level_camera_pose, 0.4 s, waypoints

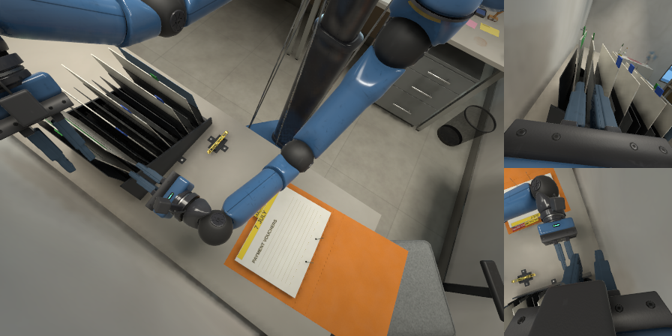R -249 365 154, 36 82 -45, -68 -10 -72, 22. L -207 518 188, -83 6 56, 55 -18 82, 13. Base. Camera 760, 10 92 37, 99 -11 0
R438591288536582455432490428022 L448630297417506556555482582013 B500500500

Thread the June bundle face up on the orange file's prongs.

R433588291535583456438486423022 L441630301418505557555482582013
